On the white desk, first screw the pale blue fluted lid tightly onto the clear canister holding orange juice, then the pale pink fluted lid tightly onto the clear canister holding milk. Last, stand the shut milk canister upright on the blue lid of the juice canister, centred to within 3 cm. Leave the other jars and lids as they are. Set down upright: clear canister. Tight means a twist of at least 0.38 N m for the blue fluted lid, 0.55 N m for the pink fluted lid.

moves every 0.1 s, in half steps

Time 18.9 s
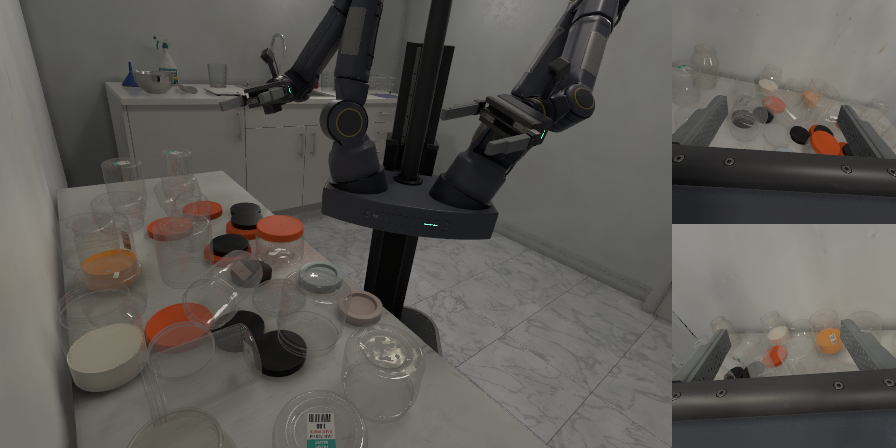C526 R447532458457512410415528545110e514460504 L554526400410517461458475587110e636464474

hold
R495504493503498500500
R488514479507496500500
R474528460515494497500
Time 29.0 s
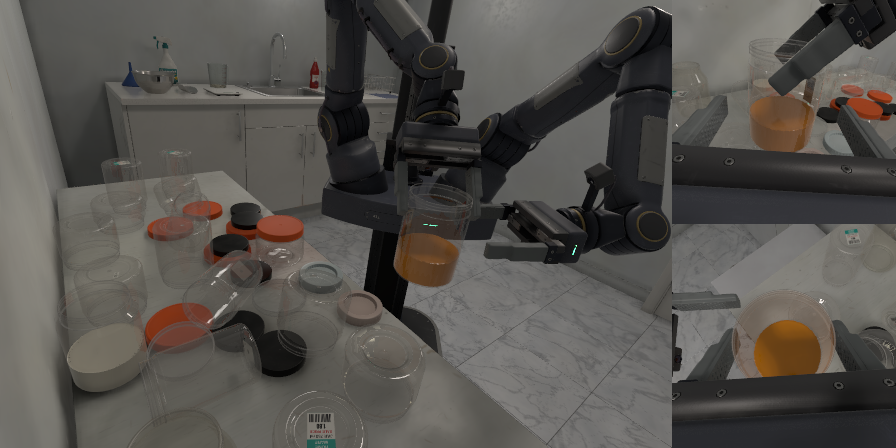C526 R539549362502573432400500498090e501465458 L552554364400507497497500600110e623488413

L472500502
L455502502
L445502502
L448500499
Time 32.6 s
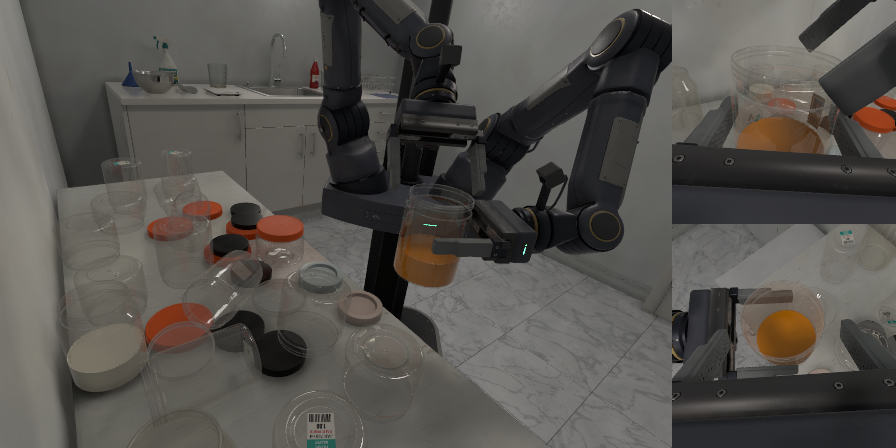C526 R538540370503573432400500496110e497463465 L536555364400507498498499600090e616490410

R472486568513466515500
R459520560519452521500
R452542553523442523500 L498498501
R449552550524438524500
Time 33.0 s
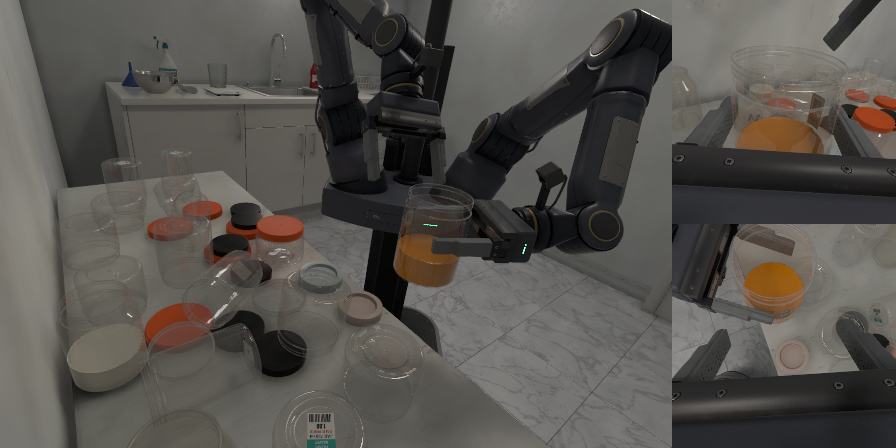C526 R530546382513583446409488460110e485463474 L536555364400507498498499600090e616490410

R446556552527434528500
R444558556528430529500
R442560557528428529500
R440560557527428528500
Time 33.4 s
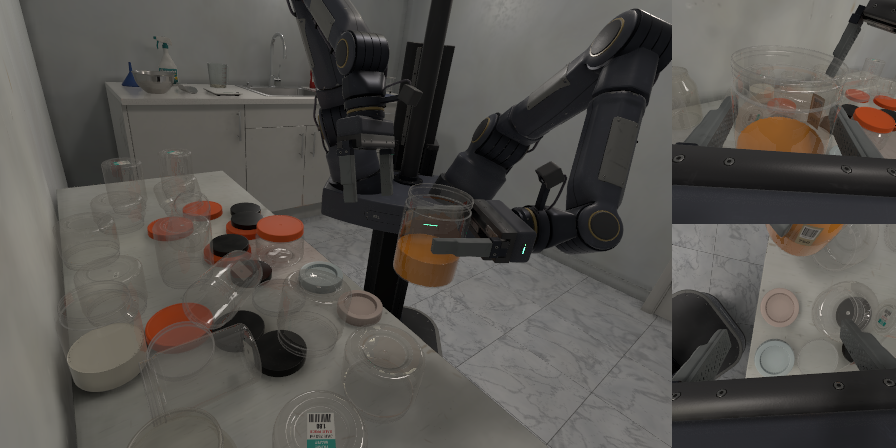C526 R517559394516595472445485418110e479465473 L535555364400507498498499600090e616490410

R438560558528428529500e491510472
R438562555528430529500
R446572548523438526500
R454582539518452519500
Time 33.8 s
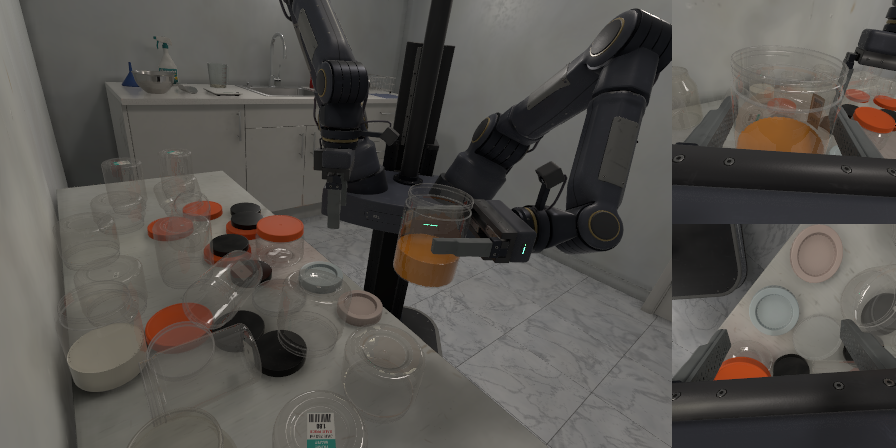C526 R505574405504600496492496400110e476468466 L535555364400507498498499600090e616490410

R473588524512470514500
R486586512505486507500
R496566505501496502500
R500540503
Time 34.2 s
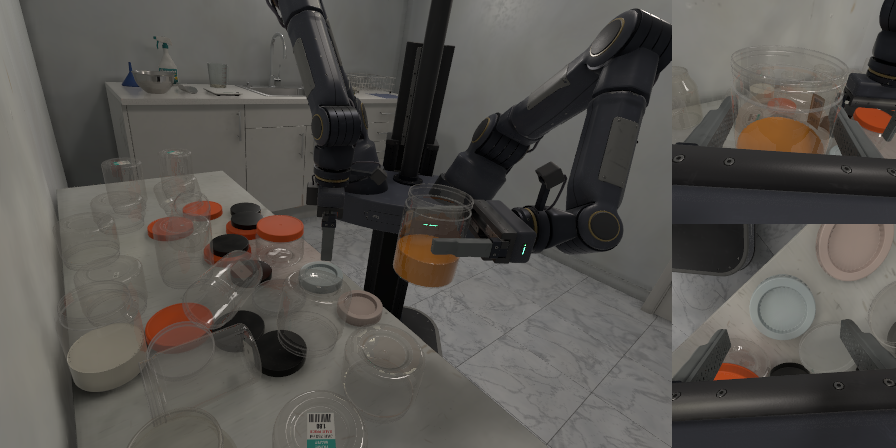C526 R502590407500600500503500400110e475473454 L535555364400507498498499600090e616490410

R501516502
hold
hold
hold
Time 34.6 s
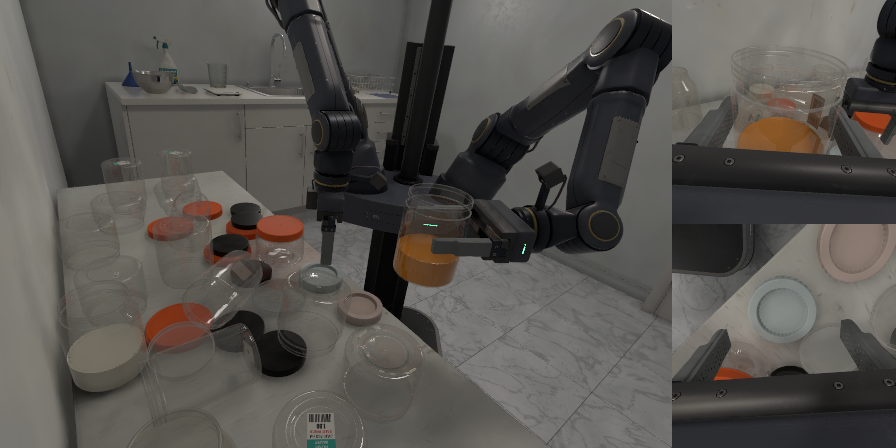C526 R502592407500600500502500400110e475474452 L535555364400507498498499600090e616490410

hold
hold
R503498500
hold
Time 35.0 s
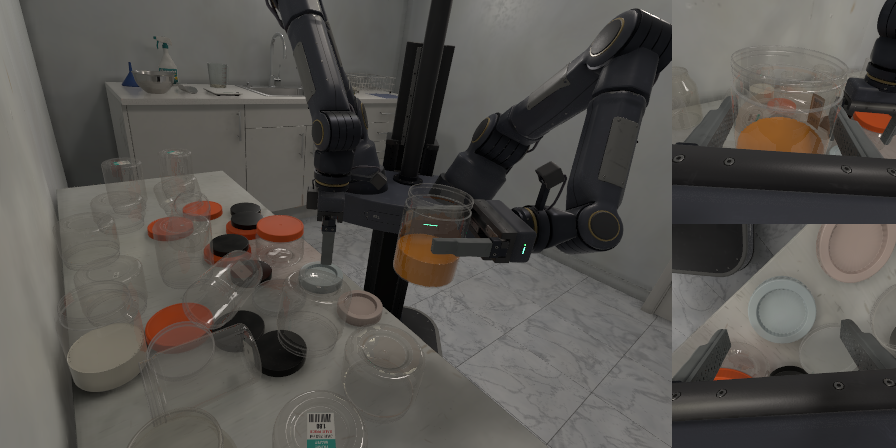C526 R502591407500600500502500400110e475474452 L535555364400507498498499600090e616490410

hold
R500502503
R498514504
R496530505
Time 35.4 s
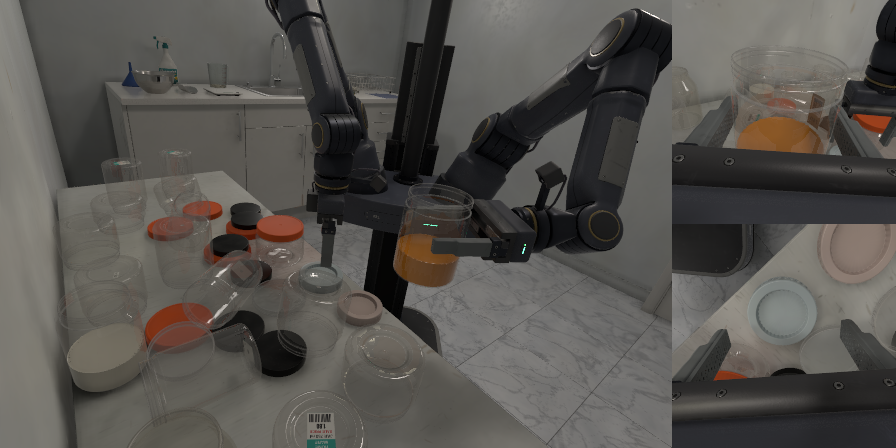C526 R502594407500600500502500400110e475474451 L535555364400507498498499600090e616490410

R495550506
R495564506e512528450
R496562505
R500552503
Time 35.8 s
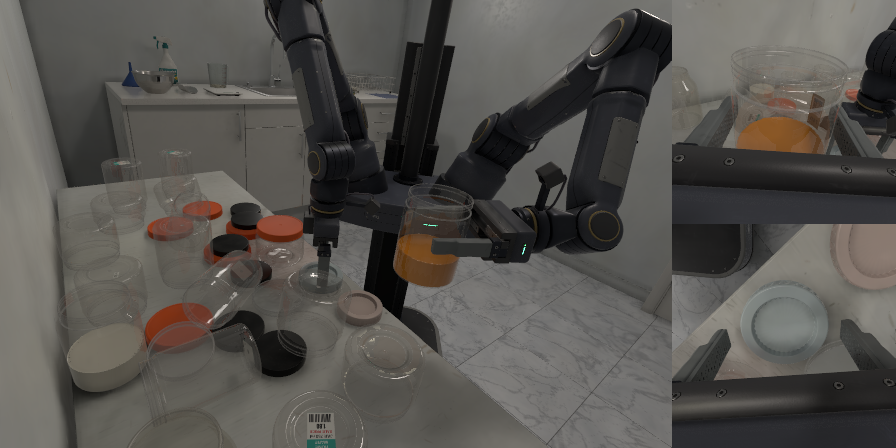C526 R501607408500600500502500400110e477480442 L535555364400507498498499600090e616490410

R498540501
R500528500
R501514502
hold
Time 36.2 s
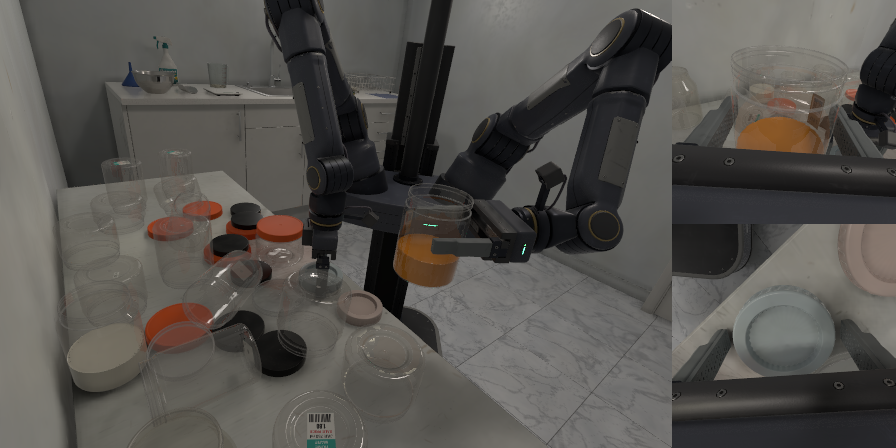C526 R501612408500600500502500400110e478484437 L535555364400507498498499600090e616490410

hold
R500498503500500500460
R501498502500500500460
R501500502500500500460
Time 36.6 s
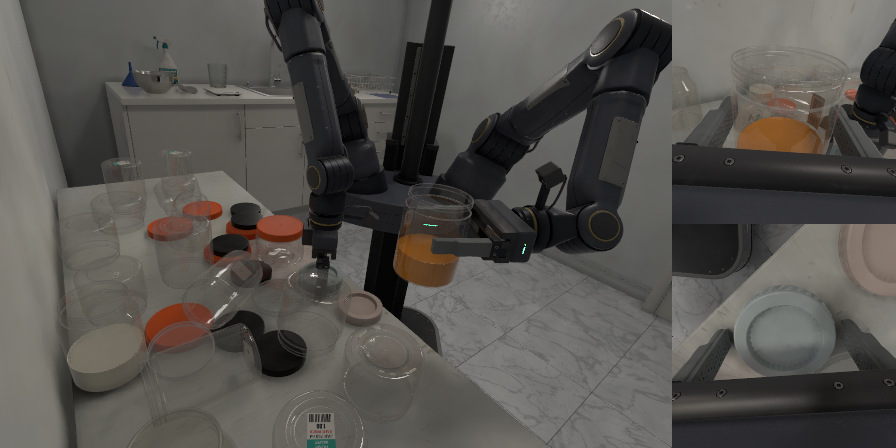C526 R501612408500600500502500400110e478483437 L535555364400507498498499600090e616490410

hold
hold
R500498503500500500460
R500498503500500500490
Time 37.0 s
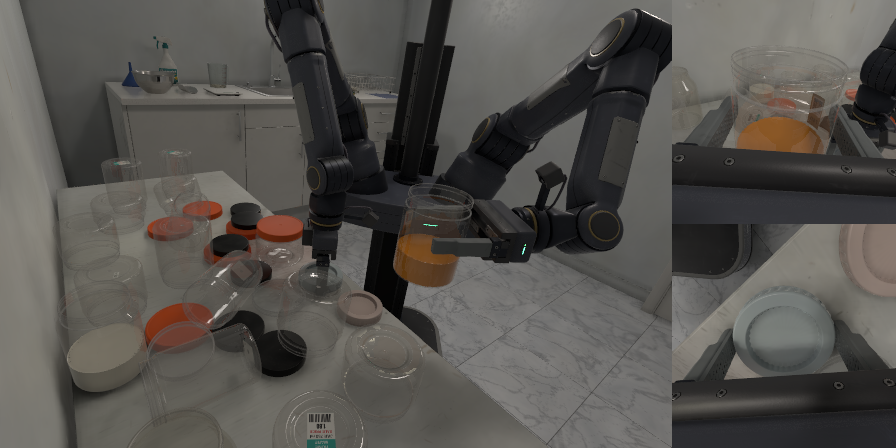C526 R501612408500600500502500400093e478484437 L535555364400507498498499600090e616490410

R501498502500500500490
R501498502498500501490
hold
R500498500500500500500
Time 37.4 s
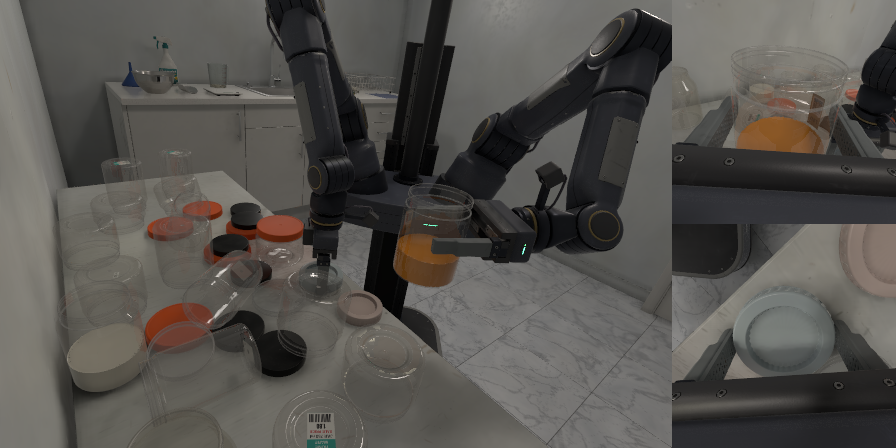C526 R501612408500600500502500400093e479483437 L536555364400507498498499600090e616490410

hold
R500500503
hold
hold
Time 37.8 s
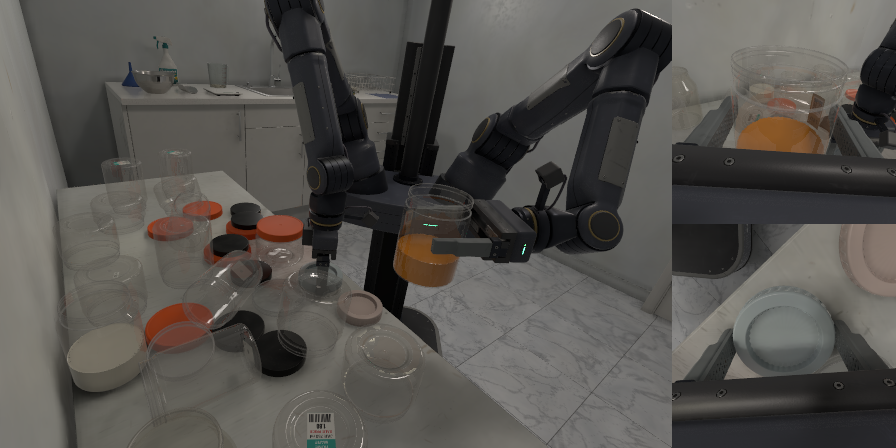C526 R501612408500600500502500400093e479483437 L535555364400507498498499600090e616490410

hold
R500484500
R500462500
R501432502
